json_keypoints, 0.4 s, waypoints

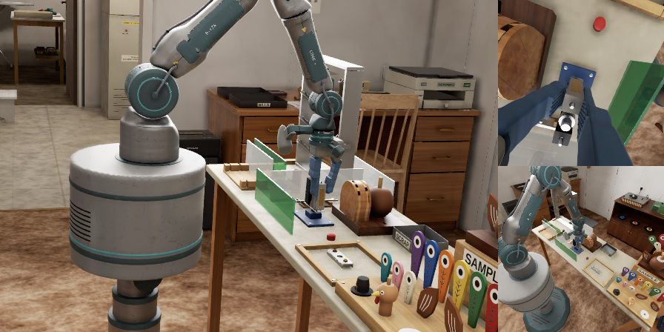R 462 -190 97, -1 0 -100, -93 36 1, 22. Base. Camera -861 -1468 658, 62 74 -26, 78 -63 7
{"arm": {"points": [462.3, -190.2, 217.4, 481.3, -197.4, 97.3, 441.8, -182.4, 97.6]}, "base": [0.0, 0.0, 0.000]}

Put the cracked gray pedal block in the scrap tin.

{"arm": {"points": [465.9, -197.1, 319.6, 481.6, -202.7, 199.5, 449.1, -190.8, 199.7]}, "base": [0.0, -0.1, 0.000]}
